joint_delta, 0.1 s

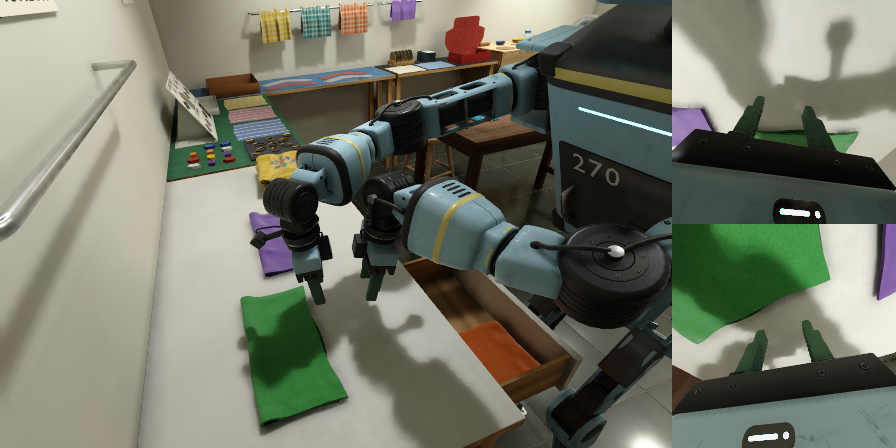R joints 103 12 -86 44 87 -89 -136, 631 -150 853, -13 4 -99, -23 -97 -1, 50. L joints 95 -11 -80 61 58 -87 57, 532 -125 851, 17 -4 -99, 22 97 0, 54. Torso joints 426. Base. Camera 739 343 1349, -25 -79 -56, -94 33 -5

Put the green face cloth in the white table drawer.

R497468498428495504420500 L497471501445488518514497 B500500500
